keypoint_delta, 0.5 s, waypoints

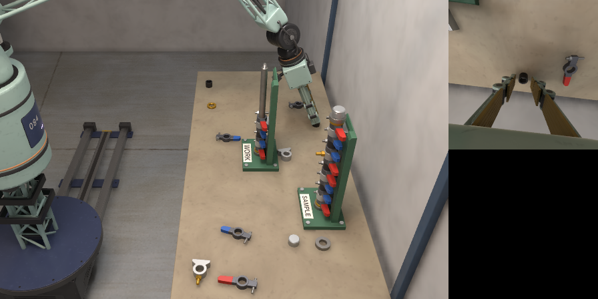R 324 926 1351, 40 92 -2, 3 0 100, 45. Base. Camera 977, 0 63 78, 100 1 0

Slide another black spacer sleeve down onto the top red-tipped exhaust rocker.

R507516500502499499502498499 B500500500
